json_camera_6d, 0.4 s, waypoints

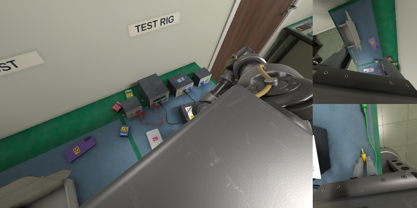R 236 202 762, 15 47 87, 54 70 -47, 11. L -485 79 294, 0 55 84, 4 -84 55, 110. Base. Camera 771, 0 -55 -84
{"right": {"position": [0.236, 0.202, 0.762], "rotation": [0.829, -0.538, 0.150, 0.540, 0.701, -0.466], "gripper": 0.011}, "left": {"position": [-0.485, 0.079, 0.294], "rotation": [-0.999, -0.035, 0.022, 0.041, -0.837, 0.546], "gripper": 0.110}, "base": [0.000, 0.000, 0.000]}

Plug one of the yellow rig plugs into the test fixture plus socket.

{"right": {"position": [0.205, 0.156, 0.720], "rotation": [0.969, -0.247, 0.016, 0.217, 0.817, -0.534], "gripper": 0.000}, "left": {"position": [-0.486, 0.080, 0.294], "rotation": [-0.999, -0.035, 0.022, 0.041, -0.837, 0.545], "gripper": 0.110}, "base": [0.000, 0.000, 0.001]}
